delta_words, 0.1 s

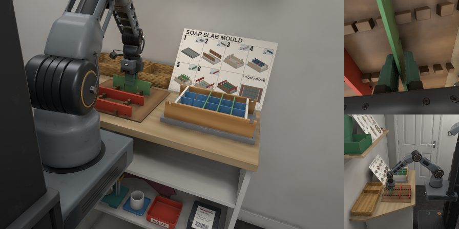R -138 365 980, 0 100 0, 32 0 95, 14. Base. Camera 415, 5 46 89, 99 -11 0

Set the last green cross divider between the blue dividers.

R down 3 B500500500
